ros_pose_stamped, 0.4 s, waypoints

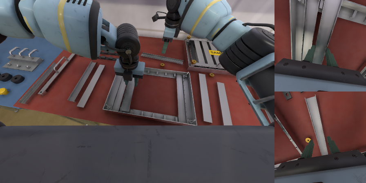R 674 -159 82, 2 1 -100, 96 -29 1, 46. L 449 29 53, 1 0 -100, -17 -98 0, 35. Base. Head 0 60. Camera 190 0 419, 50 0 -87, 0 -100 0
right_pose: {position: {x: 0.6741, y: -0.1590, z: 0.0820}, orientation: {x: 0.804, y: 0.594, z: 0.008, w: 0.003}}
right_gripper: {position: 0.0457}
left_pose: {position: {x: 0.4490, y: 0.0287, z: 0.0525}, orientation: {x: -0.996, y: 0.088, z: -0.004, w: 0.000}}
left_gripper: {position: 0.0354}
base: {forward: 0.0000, left: 0.0000, turn_left: 0.000}
head: {pan: -0.001, tilt: 1.048}

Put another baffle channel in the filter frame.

right_pose: {position: {x: 0.6728, y: -0.1595, z: 0.0642}, orientation: {x: 0.804, y: 0.594, z: 0.008, w: 0.002}}
left_pose: {position: {x: 0.4467, y: 0.0287, z: 0.0472}, orientation: {x: -0.996, y: 0.088, z: -0.023, w: -0.002}}
left_gripper: {position: 0.0265}
base: {forward: -0.0002, left: 0.0004, turn_left: 0.000}
head: {pan: -0.002, tilt: 1.046}
